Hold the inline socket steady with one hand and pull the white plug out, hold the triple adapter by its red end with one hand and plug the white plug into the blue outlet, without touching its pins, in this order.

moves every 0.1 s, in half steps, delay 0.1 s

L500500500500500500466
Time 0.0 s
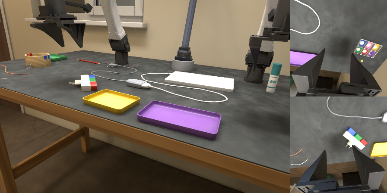C521 R444523420500600500591500459075 L580526359499600500591500460075

R512504496497492500500 L490500507503500505500
R529510492492478499500 L477498519506498513500
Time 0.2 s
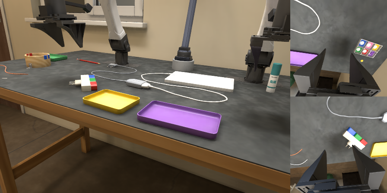C521 R445523419500600499592499461075 L580526360499600500591501459049

R550516487487460495500 L460498533512496523500
R566520482481448494500 L445498544515496531500
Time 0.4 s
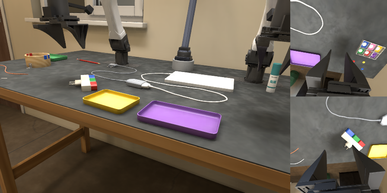C521 R449525418502600495596497471075 L577526362492600504592509461041

R578522479478440493500 L433498555518496539500
R584522477478436493500 L425498561519494540500
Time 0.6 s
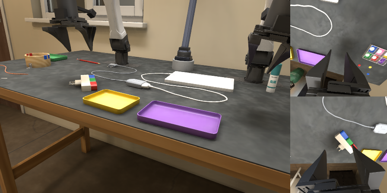C521 R456527416505599489599494490075 L571526367480598509590522463041

R590522478477432492500 L420496564521494544500
R589522481477434492500 L419494562521494544500
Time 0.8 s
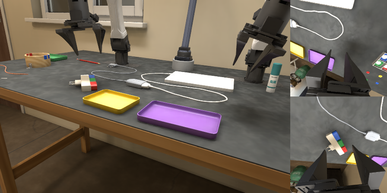C521 R464529414511598483599491512075 L563525373467593515587537466041

R589524481475434493500 L419494562522494545500
R589526481475434493500 L418494561522494545500
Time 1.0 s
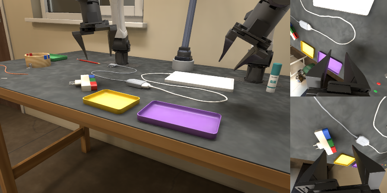C521 R473531412518596479594490534075 L555525379453586521581551471041

R587526480477434492500 L421494561521494544500
R585526481478434493500 L422494563521494544500
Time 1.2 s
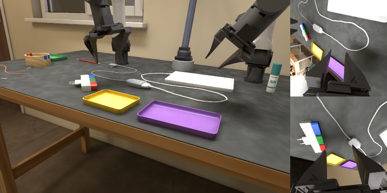C521 R481534410525594476584492554075 L548524385441576525573564477041

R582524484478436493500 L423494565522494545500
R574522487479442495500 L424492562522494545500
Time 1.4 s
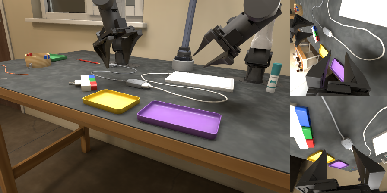C521 R489536409532592475571494571075 L540524391430565529563576483041

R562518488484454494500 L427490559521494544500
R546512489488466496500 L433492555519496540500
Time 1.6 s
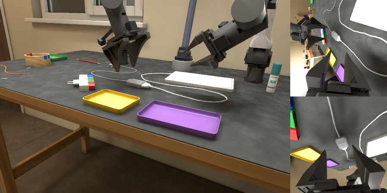C521 R495538407537590476558498581075 L533523396420552531552585490041

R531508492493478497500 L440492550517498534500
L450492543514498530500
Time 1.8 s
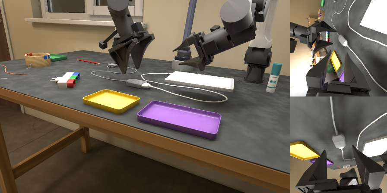C521 R498539406540589476551500586075 L527523401415540533541591496041

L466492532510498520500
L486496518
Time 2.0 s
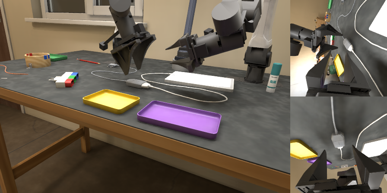C521 R499539406540588477550500586075 L523522404411532533534594499041

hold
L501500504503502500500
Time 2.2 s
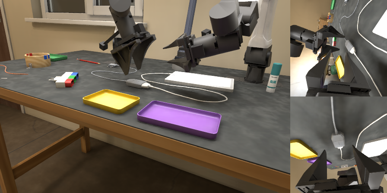C521 R499539407540588477550500586075 L523522405411531533533594499041

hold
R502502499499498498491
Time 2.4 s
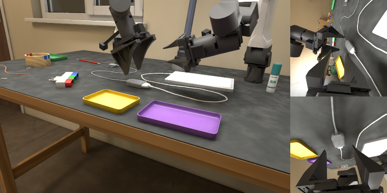C521 R499539407540588477550500586075 L523522405411531534533594500041

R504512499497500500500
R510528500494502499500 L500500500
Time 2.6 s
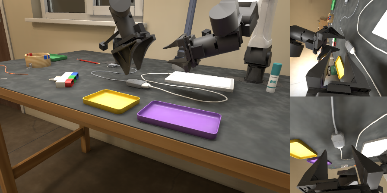C521 R499539406541588476550500587066 L523522405411531534533594500041

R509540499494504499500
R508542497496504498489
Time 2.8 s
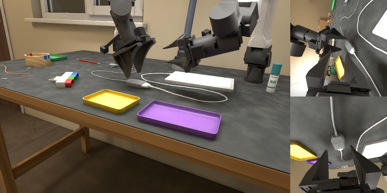C521 R500543406541588474551502586066 L523522405411531534533594500041

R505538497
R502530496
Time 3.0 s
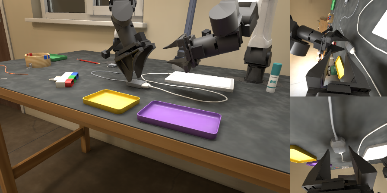C521 R501547406541587473552502585055 L523522405411531534533594500041

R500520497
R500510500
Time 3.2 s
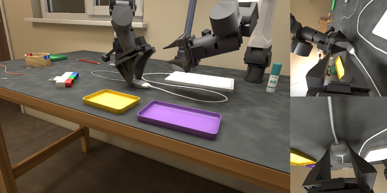C521 R501549406541587473552502585055 L523522405411531534533594500041

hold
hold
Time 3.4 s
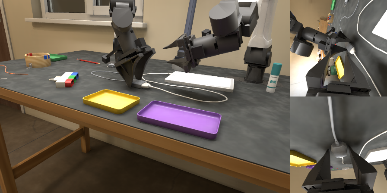C521 R501549406541587473552502585055 L523522405411531534533594500041

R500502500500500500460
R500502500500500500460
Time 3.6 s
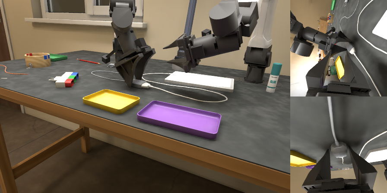C521 R501549406541587473552502585044 L523522405411531534533594500041

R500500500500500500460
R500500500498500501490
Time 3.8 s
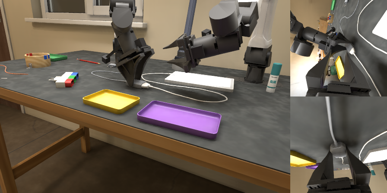C521 R501549406541587473552502585039 L523522405411531534533594500041

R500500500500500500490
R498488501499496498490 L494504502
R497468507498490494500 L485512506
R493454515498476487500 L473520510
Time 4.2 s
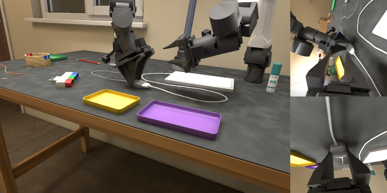C521 R500548406542587473551502586039 L522522405411531534533594500041

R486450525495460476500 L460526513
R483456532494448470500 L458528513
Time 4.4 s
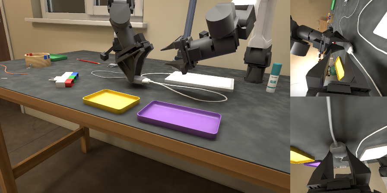C521 R499544408548585477543500590039 L519524406411531534533595500041

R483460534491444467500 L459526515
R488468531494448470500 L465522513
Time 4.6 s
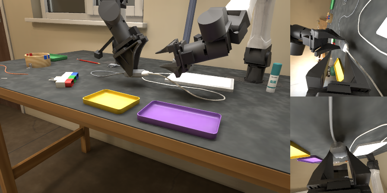C521 R498540411560579485526499596039 L515527407411531534533595500041

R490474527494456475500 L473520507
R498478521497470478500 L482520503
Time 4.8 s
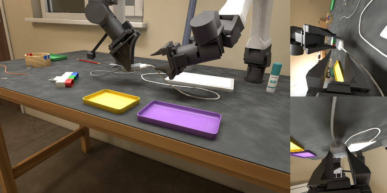C521 R495538414567574494510500600039 L512528409411529536532595501041

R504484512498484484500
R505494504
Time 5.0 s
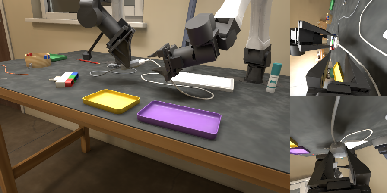C521 R495536416572570499501500600039 L511530410411530535533595500041

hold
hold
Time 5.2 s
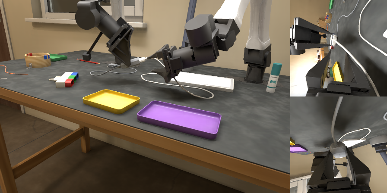C521 R495536416573569500500500600039 L511530409411530535533595500041

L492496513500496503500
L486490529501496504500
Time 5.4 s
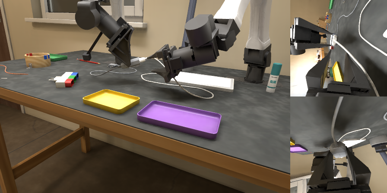C521 R495536416573569500500500600039 L510530410411530534532595501041

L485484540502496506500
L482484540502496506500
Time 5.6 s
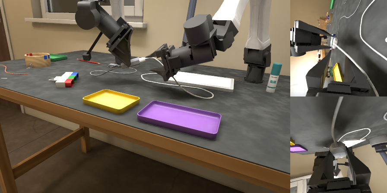C521 R495536416573569500500500600039 L509529414410528533531595501041

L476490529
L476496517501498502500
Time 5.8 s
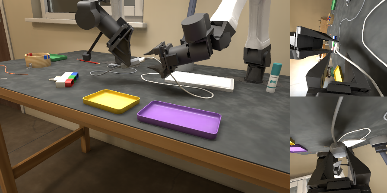C521 R495536416573569500500500600039 L507527417409527532529596502041

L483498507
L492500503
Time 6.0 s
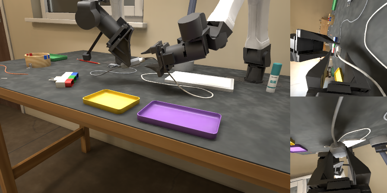C521 R495536416573569500500500600039 L505527418409527532529596503041

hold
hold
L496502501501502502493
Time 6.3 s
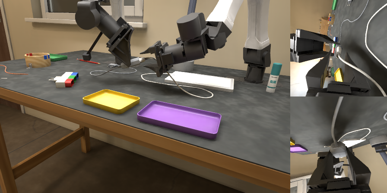C521 R495536416573569500500500600039 L505527418409527532529596503041

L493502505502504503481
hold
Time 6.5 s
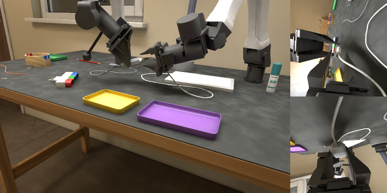C521 R495536416573569500500500600039 L504528418409526533528596503024

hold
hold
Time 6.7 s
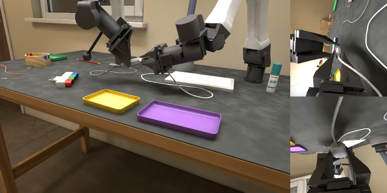C521 R495536416573569500500500600039 L504528419409525534528596503022

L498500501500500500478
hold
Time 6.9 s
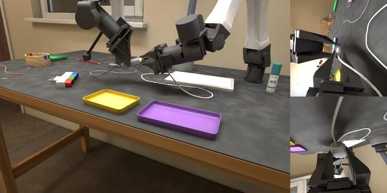C521 R495536416573569500500500600039 L504528419409525534528596503013

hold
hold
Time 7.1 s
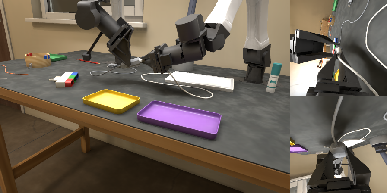C521 R495536416573569500500500600039 L504528419409525534528596503012

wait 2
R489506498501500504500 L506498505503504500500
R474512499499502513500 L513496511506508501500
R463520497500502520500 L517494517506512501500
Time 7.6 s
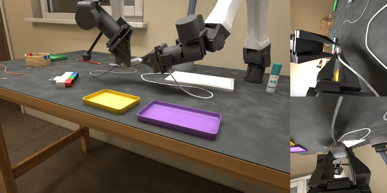C521 R495536416572569500500500600039 L504527418409525534528596503012

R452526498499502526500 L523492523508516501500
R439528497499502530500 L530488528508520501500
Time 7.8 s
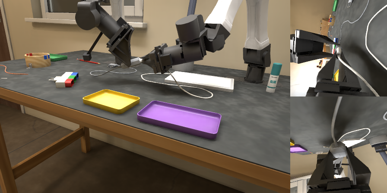C521 R494536416572569500500500600039 L505527418409525534528596504012

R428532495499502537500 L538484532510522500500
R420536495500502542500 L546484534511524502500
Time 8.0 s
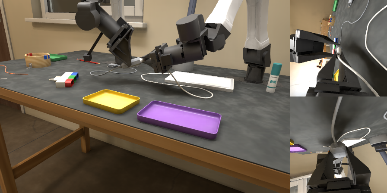C521 R494536416573568500501500600039 L505527418409525534527596504012

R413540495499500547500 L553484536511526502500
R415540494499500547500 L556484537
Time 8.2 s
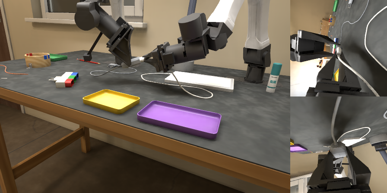C521 R489538416567575500502499600039 L509526420411524538528596505012

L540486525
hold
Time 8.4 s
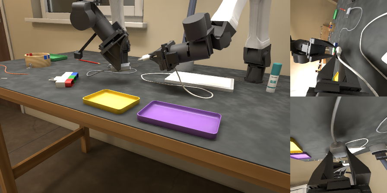C521 R484541416559580500501500600039 L513524422413523543527596505012

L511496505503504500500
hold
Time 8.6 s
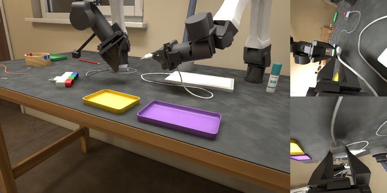C521 R484541416558581499501500600039 L514524423413522545527596505012

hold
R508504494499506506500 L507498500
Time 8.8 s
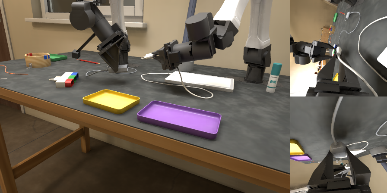C521 R484541416558581499501500600039 L514524423413522545527596506012

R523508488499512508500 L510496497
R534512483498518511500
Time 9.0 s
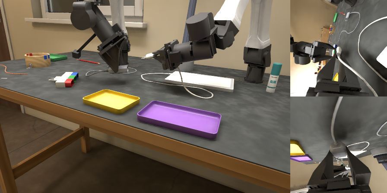C521 R486542415556583497504500600039 L515524423413522545527596506012

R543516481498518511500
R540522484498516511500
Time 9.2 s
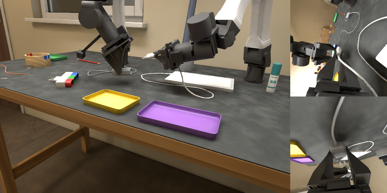C521 R489543413552585493510501599039 L515524422413522545527596506012

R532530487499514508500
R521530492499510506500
